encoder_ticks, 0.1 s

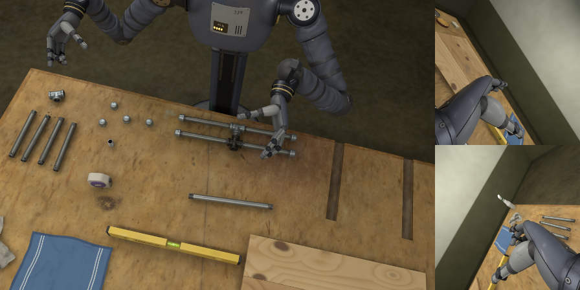R joints -5 33 67 139 68 -89 94, 379 -446 417, 81 56 -16, 49 -81 -31, 83, tips 15 -12 123, 17 106 124, 4 66 114, -15 73 119, -27 85 109. L joints 42 36 -27 136 17 -80 136, 554 130 451, 67 -74 -9, -72 -67 20, 96, tips 15 12 123, 21 -106 124, 4 -106 125, -13 -107 122, -28 -104 102. Torso joints 828. Camera 1045 78 1324, -45 -3 -89, -18 98 5
1997,2418,2810,3633,2824,1035,3121,83,15,-12,123,17,106,124,4,66,114,-15,73,119,-27,85,109,2528,2454,1741,3593,2238,1139,3591,96,15,12,123,21,-106,124,4,-106,125,-13,-107,122,-28,-104,102,828

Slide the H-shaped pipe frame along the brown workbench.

1997,2419,2810,3633,2824,1035,3122,71,15,-12,123,16,106,124,6,44,74,-10,40,67,-21,38,63,2528,2454,1741,3593,2238,1139,3591,96,15,12,123,21,-106,124,4,-106,125,-13,-107,122,-28,-104,102,828
